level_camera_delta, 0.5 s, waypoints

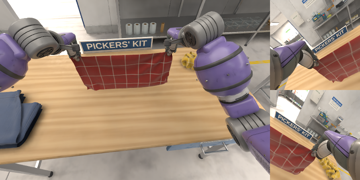R 142 324 464, -2 97 25, -9 -26 96, 0, tips 14 36 125, 21 49 125, 3 52 127, -12 47 122. L -234 323 427, -3 97 25, 9 26 -96, 0, tips 15 -37 125, 21 -48 125, 2 -50 125, -12 -47 122. Base. Head -5 52. Camera 1383, 0 79 62, 100 0 0

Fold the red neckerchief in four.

R500500500500500500501t507542478i497476487m503484491r500500500 L500500500t506458477i497524487m503511494r500499500 E499500
